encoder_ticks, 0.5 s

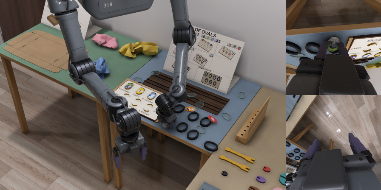R joints 19 -2 -7 78 1 -97 7, 537 -183 247, 0 0 -100, 0 -100 0, 94. L joints 2 13 -41 67 -49 -78 13, 209 161 24, -27 25 -93, -93 -32 18, 39. Torso joints 771. Base. Camera 1437 -554 1361, -70 33 -63, 43 90 0
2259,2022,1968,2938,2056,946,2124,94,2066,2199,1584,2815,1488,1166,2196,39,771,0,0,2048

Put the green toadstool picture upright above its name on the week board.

2259,2022,1968,2938,2056,946,2124,94,1941,2291,1520,3059,1540,1164,2309,33,771,0,0,2048
